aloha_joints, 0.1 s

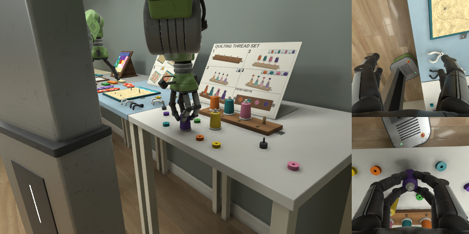R joints -31 -61 78 76 38 -114 -3, 288 -71 48, 0 0 -100, 31 95 0, 10, tips 18 -14 145, 18 12 145, -18 13 144, -18 -14 145. L joints 41 -27 75 63 123 143 -129, 360 442 136, 0 0 -100, 86 -52 0, 126, tips 18 74 147, 18 -74 147, -18 -74 147, -18 74 147. Torso joints 824. Base. Camera -327 -481 297, 77 56 -32, 58 -82 -5
[0.716, -0.471, 1.307, 1.093, 2.154, 2.502, -2.246, 1.00, 0.018, 0.074, 0.147, 0.018, -0.074, 0.147, -0.018, -0.074, 0.147, -0.018, 0.074, 0.147, -0.546, -1.073, 1.367, 1.330, 0.655, -1.983, -0.052, 0.08, 0.018, -0.014, 0.145, 0.018, 0.012, 0.145, -0.018, 0.013, 0.144, -0.018, -0.014, 0.145, 0.824, 0.000, 0.000, 0.000]

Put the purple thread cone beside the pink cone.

[0.716, -0.471, 1.307, 1.094, 2.154, 2.502, -2.246, 1.00, 0.018, 0.074, 0.147, 0.018, -0.074, 0.147, -0.018, -0.074, 0.147, -0.018, 0.074, 0.147, -0.544, -1.083, 1.380, 1.336, 0.662, -1.996, -0.047, 0.00, 0.018, -0.004, 0.141, 0.018, -0.003, 0.138, -0.018, -0.001, 0.138, -0.018, 0.002, 0.138, 0.824, 0.000, 0.000, 0.000]
